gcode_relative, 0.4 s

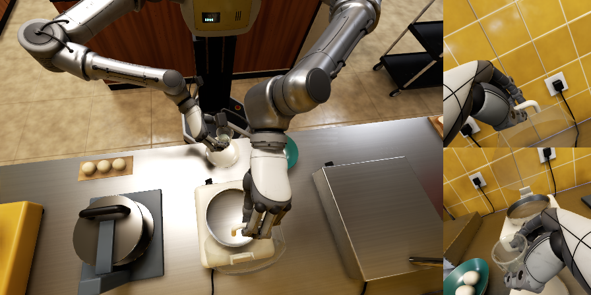R 581 -59 153, 20 80 -57, 97 -24 1, 42, tips 14 20 134, 26 77 135, 7 79 135, -11 47 60. L 881 -70 360, 48 -22 -85, -87 0 -50, 5, tips 17 -43 134, 26 -65 135, 7 -62 136, -11 -44 66. Camera 913 -144 778, -43 10 -90, 15 99 4

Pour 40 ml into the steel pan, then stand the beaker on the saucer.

T1 G91 G1 X-5.9 Y-0.5 Z-42.8 A0.3 B0.2 C1.0 S27.1
T2 G91 G1 X0.3 Y-0.1 Z-0.3 A0.0 B0.0 C0.0 S0.0
